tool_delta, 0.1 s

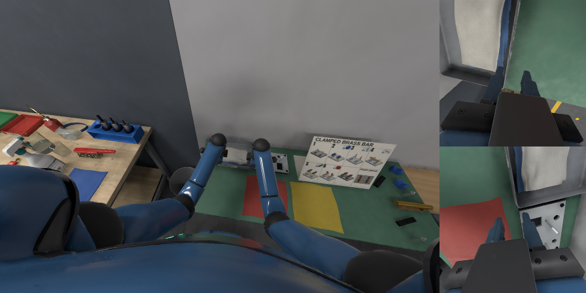R 192 761 419, 2 99 14, 15 -15 98, 34. L -1 762 449, 2 99 14, -15 14 -98, 34. Base. Head 9 54. Camera 1731, 0 81 58, 100 0 0

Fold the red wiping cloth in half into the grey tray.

R470475499503501500503 L529525499497500500503 B500500500
